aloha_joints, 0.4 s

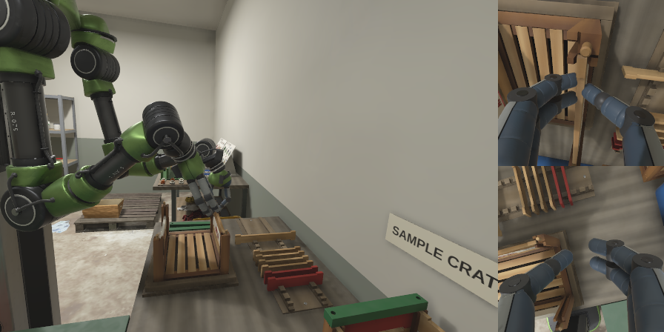R joints 20 -6 136 47 -105 93, 465 -262 272, 45 -6 -89, -16 -99 -2, 18, tips 0 -18 146, 12 17 146, -12 17 146. L joints -19 7 104 -4 -77 -159, 518 52 146, -12 -14 -98, 99 -2 -12, 2, tips 0 9 144, 12 -10 146, -12 -10 146. Torso joints 739. Base. Camera 393 -850 490, 26 95 -18, 97 -25 6
[-0.334, 0.116, 1.817, -0.068, -1.339, -2.778, 0.02, 0.000, 0.009, 0.144, 0.012, -0.010, 0.146, -0.012, -0.010, 0.146, 0.345, -0.097, 2.365, 0.822, -1.834, 1.628, 0.14, 0.000, -0.018, 0.146, 0.012, 0.017, 0.146, -0.012, 0.017, 0.146, 0.739, 0.000, 0.000, 0.000]

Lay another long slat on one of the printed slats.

[-0.333, 0.116, 1.817, -0.067, -1.339, -2.779, 0.06, 0.000, 0.012, 0.145, 0.012, -0.014, 0.146, -0.012, -0.013, 0.146, 0.344, -0.098, 2.366, 0.822, -1.833, 1.627, 0.15, 0.000, -0.018, 0.145, 0.012, 0.017, 0.146, -0.012, 0.017, 0.146, 0.739, 0.000, 0.000, 0.000]
